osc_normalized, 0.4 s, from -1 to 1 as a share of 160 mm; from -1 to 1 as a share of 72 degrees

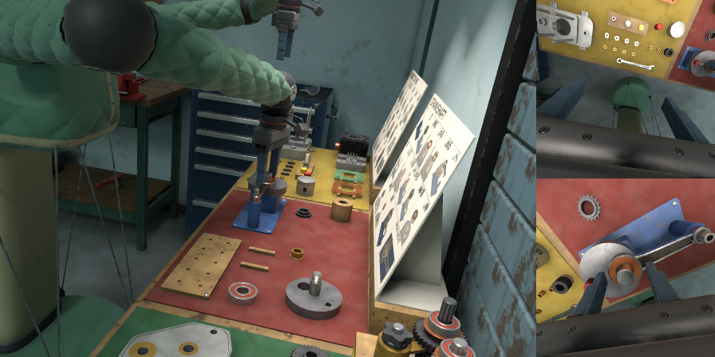R 678 -97 101, -1 -1 -100, -27 -96 1, 56. L 635 226 362, 0 0 -100, 0 -100 0, 110. Base. Camera 847 -1135 475, -15 93 -35, 97 20 11

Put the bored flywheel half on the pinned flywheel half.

[0.143, -0.311, 0.222, 0.004, -0.007, -0.132, 0.28, -0.003, 0.003, 0.001, 0.000, 0.000, 0.000, -1.00, 0.000, 0.000, 0.000]
